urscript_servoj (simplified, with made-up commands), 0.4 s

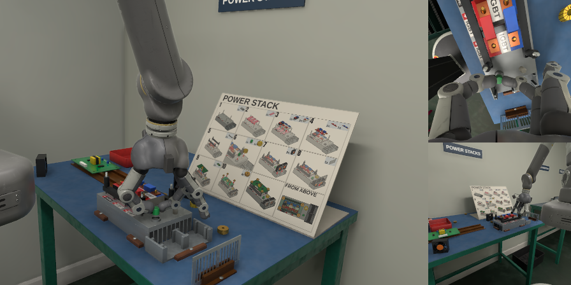R joints 60 21 35 139 -17 26 10, 390 -125 71, 8 12 -99, 83 -56 0, 8, tips 0 -18 157, 30 102 174, 0 14 160, -30 100 174. Torso joints 747. Base. Camera -133 -564 391, 84 49 -24, 52 -85 6
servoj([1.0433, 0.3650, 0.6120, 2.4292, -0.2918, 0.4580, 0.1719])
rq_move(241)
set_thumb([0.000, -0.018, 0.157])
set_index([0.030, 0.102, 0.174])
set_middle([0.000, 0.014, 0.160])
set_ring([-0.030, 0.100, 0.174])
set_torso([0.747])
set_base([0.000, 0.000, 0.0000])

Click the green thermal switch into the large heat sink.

servoj([1.0136, 0.3893, 0.5837, 2.4288, -0.3080, 0.4289, 0.2006])
rq_move(255)
set_thumb([0.000, -0.004, 0.149])
set_index([0.030, 0.108, 0.170])
set_middle([0.000, -0.011, 0.144])
set_ring([-0.030, 0.094, 0.176])
set_base([0.000, 0.000, -0.0003])
